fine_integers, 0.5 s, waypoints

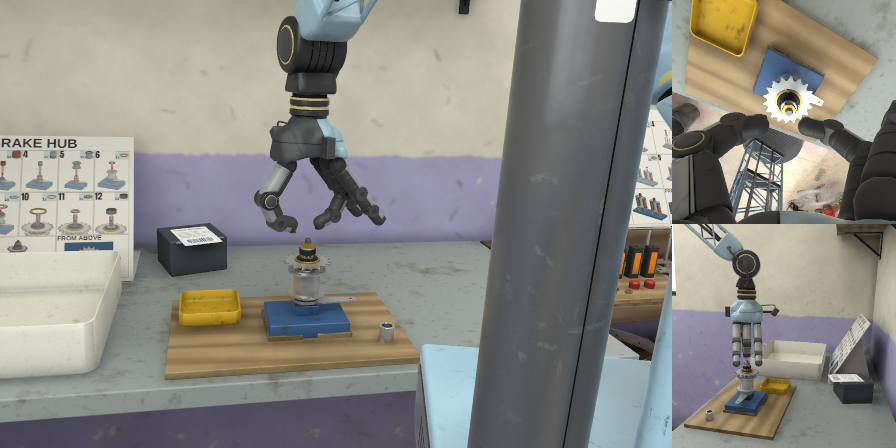R 607 389 183, -1 0 -100, 62 -78 0, 32, tips 0 -29 158, 30 122 159, 0 26 160, -30 122 159. Camera -309 280 453, 96 6 -27, 8 -100 4
60653,38929,18261,-29648,-10323,122,3151,0,-2867,15776,3034,12241,15908,0,2614,16035,-3034,12243,15906

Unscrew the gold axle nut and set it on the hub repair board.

60631,38866,17793,-31091,4578,131,3107,0,-2853,15781,3034,12520,15640,0,2638,16020,-3034,12519,15641
